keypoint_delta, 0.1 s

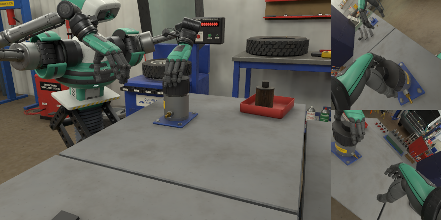R -166 164 846, 1 100 0, 97 -1 -25, 70, tips 15 4 125, 21 89 126, 4 90 125, -12 90 122, -28 91 108. L 30 216 1041, -1 100 1, 50 0 87, 96, tips 17 13 122, 22 -102 126, 5 -97 126, -13 -93 122, -28 -95 107. Base. Camera 369, -1 30 95, 100 2 0

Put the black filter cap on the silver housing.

R501500500499500500499500501t500500500i500500500m500500500r500500500l500500500 L503499502522502460476499535t495488501i498513503m501513500r500501500l500500500 B500500500
